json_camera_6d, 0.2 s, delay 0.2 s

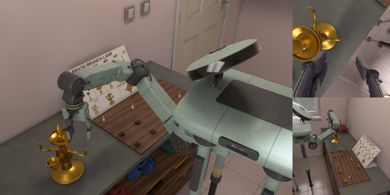R -263 141 1155, -2 77 63, 99 11 -9, 60. Base. Camera 1903, 2 -81 -59
{"arm": {"position": [-0.263, 0.141, 1.155], "rotation": [0.140, -0.623, 0.769, 0.990, 0.106, -0.095], "gripper": 0.060}, "base": [0.000, 0.000, 0.000]}

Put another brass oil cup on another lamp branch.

{"arm": {"position": [-0.196, 0.096, 1.245], "rotation": [0.140, -0.616, 0.775, 0.990, 0.095, -0.103], "gripper": 0.060}, "base": [0.000, 0.000, 0.000]}
